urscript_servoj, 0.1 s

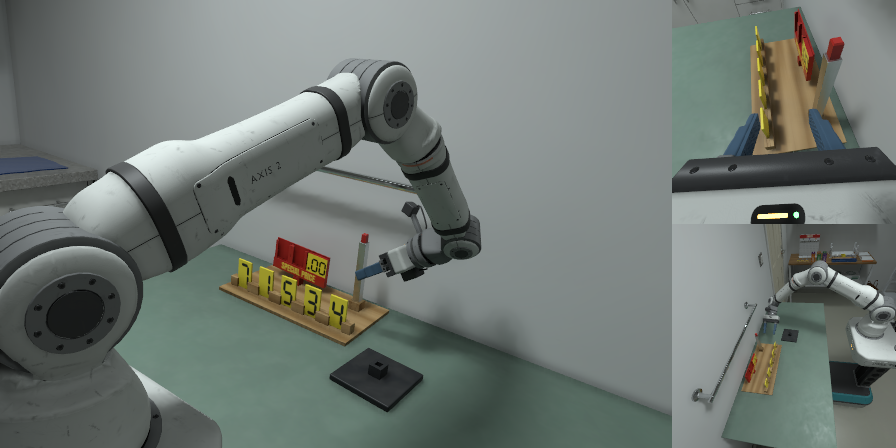R joints 13 61 74 -122 -71 -131, 717 35 151, 7 81 -58, 100 -9 -1, 60. Torso joints 580. Base. Camera -116 -381 540, 81 50 -30, 55 -83 10
servoj([0.2222, 1.0571, 1.2909, -2.1229, -1.2344, -2.2788])
rq_move(115)
set_torso([0.580])
set_base([0.000, 0.000, 0.0000])

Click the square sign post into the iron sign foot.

servoj([0.2204, 1.1325, 1.2012, -2.1607, -1.2989, -2.3138])
